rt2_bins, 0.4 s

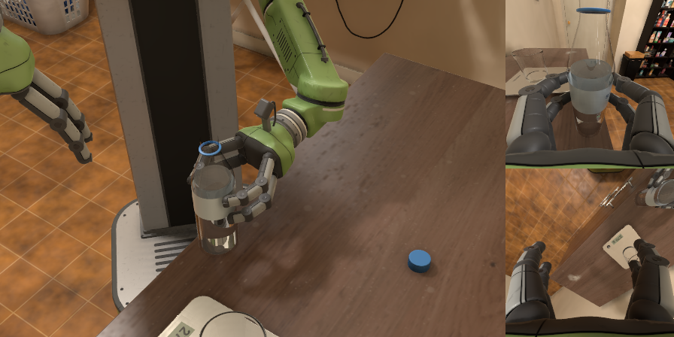R 601 -183 309, 0 0 -100, 0 100 0, 126, tips 18 -74 147, 18 74 147, -18 74 147, -18 -74 147. L 504 35 104, 62 -77 -15, -78 -63 0, 51, tips 18 34 146, 18 -33 146, -18 -35 146, -18 35 146. Camera 1196 1 770, -74 10 -67, 16 99 -4

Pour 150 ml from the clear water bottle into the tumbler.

0 128 128 128 128 128 128 0 128 128 128 128 128 128 128 128 128 128 128 128 142 121 160 122 145 128 182 128 128 128 128 128 128 128 128 128 128 128 128
